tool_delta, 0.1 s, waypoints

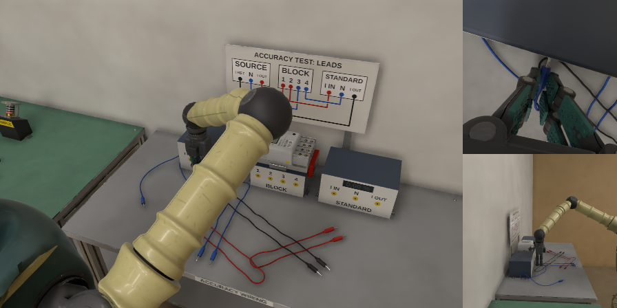R -142 906 1077, -1 100 -1, 93 0 -38, 11. Base. Camera 975, -2 61 79, 100 4 0

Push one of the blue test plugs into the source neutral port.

R509501504500500499489 B500500500
